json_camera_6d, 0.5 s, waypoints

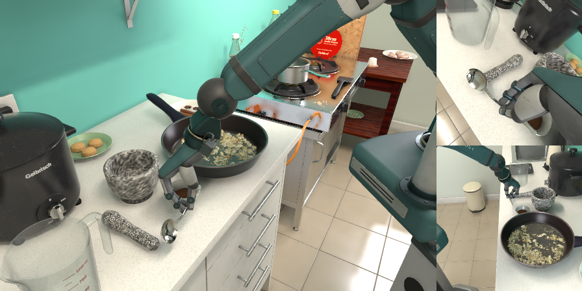R -67 124 675, 22 93 31, -94 11 32, 0, tips 15 40 124, 24 53 124, 6 53 123. Camera 530, 0 -85 -53
{"arm": {"position": [-0.067, 0.124, 0.675], "rotation": [-0.258, 0.361, -0.896, -0.942, 0.114, 0.317], "gripper": 0.000, "thumb": [0.015, 0.040, 0.124], "index": [0.024, 0.053, 0.124], "middle": [0.006, 0.053, 0.123]}}

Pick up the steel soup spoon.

{"arm": {"position": [-0.093, 0.036, 0.744], "rotation": [0.182, 0.634, -0.752, -0.983, 0.113, -0.143], "gripper": 0.000, "thumb": [0.018, 0.062, 0.114], "index": [0.022, 0.044, 0.120], "middle": [0.005, 0.045, 0.119]}}
